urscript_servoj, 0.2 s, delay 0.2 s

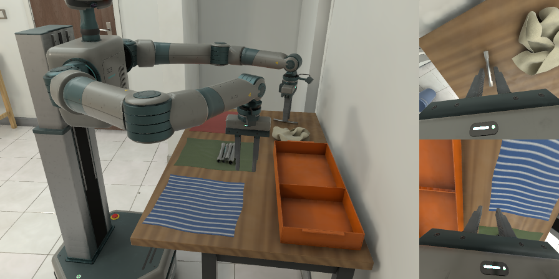R joints 95 41 -95 99 94 -88 -30, 625 -230 86, 0 0 -100, -100 4 0, 40. L joints 86 28 -87 48 -94 89 4, 794 330 28, -1 0 -100, -27 -96 0, 28. Torso joints 633. Base. Camera 639 -1117 625, -13 88 -45, 99 14 -1
servoj([1.6646, 0.7173, -1.6581, 1.7276, 1.6355, -1.5337, -0.5252]) # right
rq_move(176) # right
servoj([1.4965, 0.4916, -1.5109, 0.8410, -1.6396, 1.5475, 0.0758]) # left
rq_move(199) # left
set_torso([0.633])
set_base([0.000, 0.000, 0.0000])

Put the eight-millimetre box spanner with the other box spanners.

servoj([1.4774, 0.4905, -1.5134, 0.8372, -1.6448, 1.5263, 0.0738]) # left
set_base([0.000, 0.000, -0.0001])
